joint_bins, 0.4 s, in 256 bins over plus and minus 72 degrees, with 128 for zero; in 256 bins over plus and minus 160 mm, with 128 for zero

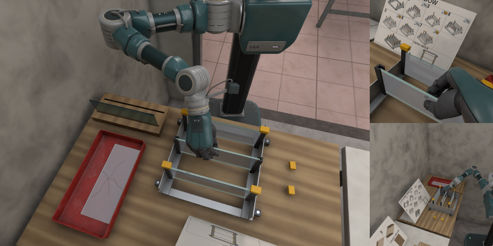R joints 112 70 -106 125 -113 56 -101, 515 -165 116, 10 35 -93, 99 -15 5, 0, tips 15 38 124, 22 54 126, 4 53 125, -12 52 121, -27 51 109. Torso joints 591. Camera 766 -203 731, -48 -8 -87, -6 100 -6

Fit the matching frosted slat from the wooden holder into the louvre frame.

127 128 128 128 127 127 128 4 129 115 133 129 137 131 128 131 129 128 130 128 128 129 128 128
